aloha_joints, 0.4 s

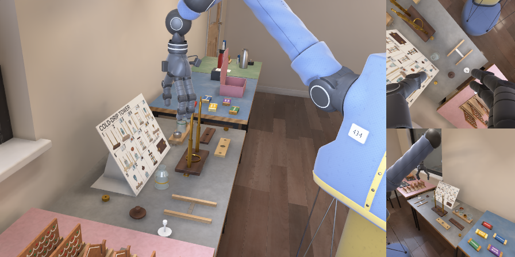R joints -20 133 32 120 -73 37 54, 601 -402 376, -1 0 -100, -2 100 0, 100, tips 0 -66 177, 15 56 178, -15 56 178. Torso joints 555. Base. Camera 1035 493 744, -45 -80 -40, -88 47 6
[-0.344, 2.314, 0.557, 2.087, -1.266, 0.640, 0.936, 0.66, 0.000, -0.066, 0.177, 0.015, 0.056, 0.178, -0.015, 0.056, 0.178, 0.555, 0.000, 0.000, 0.000]

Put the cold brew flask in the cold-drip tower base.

[-0.390, 2.246, 0.498, 2.117, -1.236, 0.517, 0.908, 0.45, 0.000, -0.051, 0.177, 0.015, 0.037, 0.178, -0.015, 0.037, 0.178, 0.554, 0.000, 0.000, 0.000]
